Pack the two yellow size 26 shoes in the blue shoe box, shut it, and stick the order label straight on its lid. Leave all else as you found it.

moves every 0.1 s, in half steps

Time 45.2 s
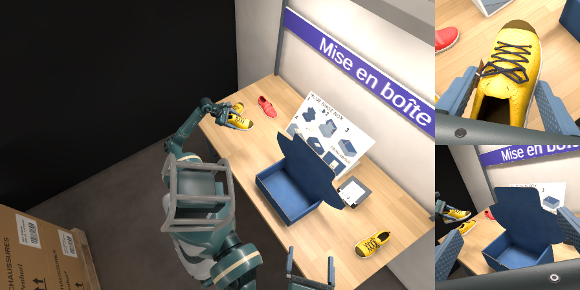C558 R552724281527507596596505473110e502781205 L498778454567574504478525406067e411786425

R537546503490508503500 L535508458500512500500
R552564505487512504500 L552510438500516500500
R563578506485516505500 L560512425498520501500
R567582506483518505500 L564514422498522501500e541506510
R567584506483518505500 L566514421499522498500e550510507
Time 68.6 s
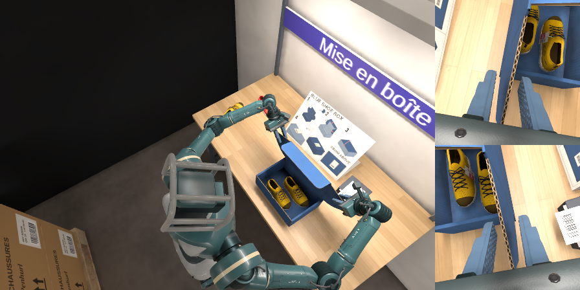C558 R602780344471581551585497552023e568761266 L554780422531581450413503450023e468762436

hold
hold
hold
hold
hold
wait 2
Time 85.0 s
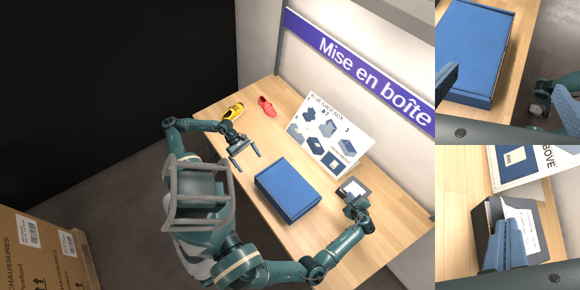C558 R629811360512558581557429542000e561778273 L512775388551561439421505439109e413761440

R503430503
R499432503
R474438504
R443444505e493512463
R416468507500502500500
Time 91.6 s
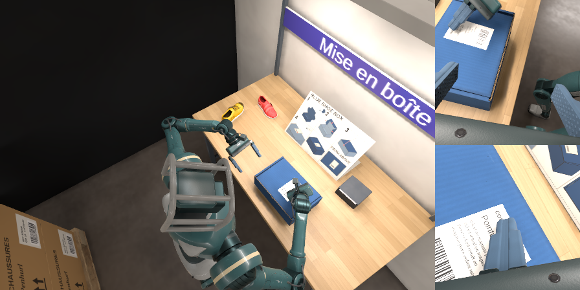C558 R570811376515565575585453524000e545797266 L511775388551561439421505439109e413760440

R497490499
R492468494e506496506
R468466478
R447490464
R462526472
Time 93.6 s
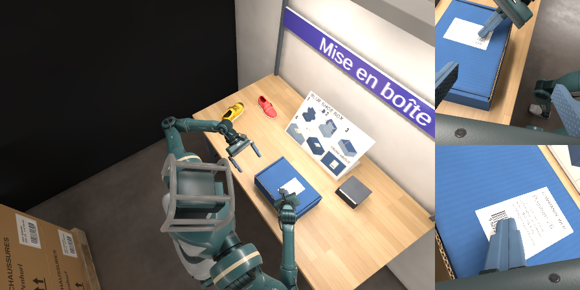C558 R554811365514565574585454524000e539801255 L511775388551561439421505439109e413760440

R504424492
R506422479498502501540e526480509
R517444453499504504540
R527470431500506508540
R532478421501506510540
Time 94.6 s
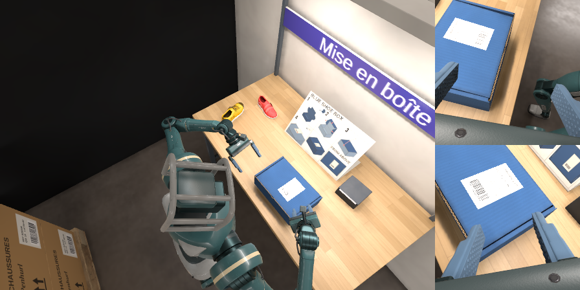C558 R565787335514566574593465514061e541785229 L511775388551561439421505439109e413760440

R504490472
hold
hold
hold
hold
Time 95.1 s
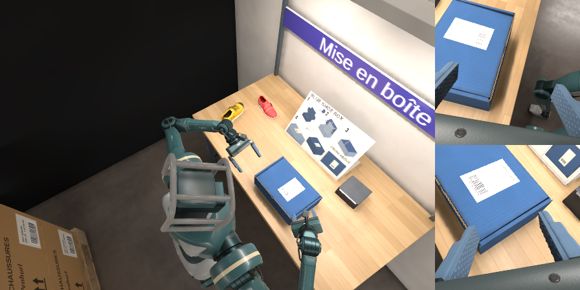C558 R566786331514566574593466512070e540783226 L511775388551561439421505439109e413760440

hold
hold
hold
hold
hold
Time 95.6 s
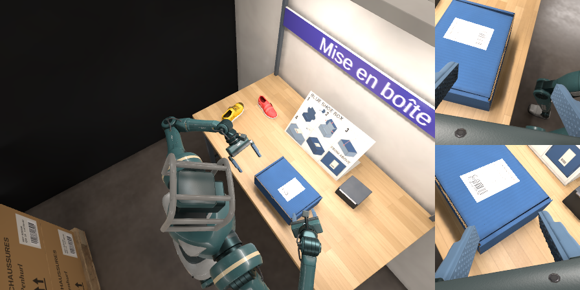C558 R566786331515566574593466512070e540783226 L511775388551561439421505439109e413760440

done
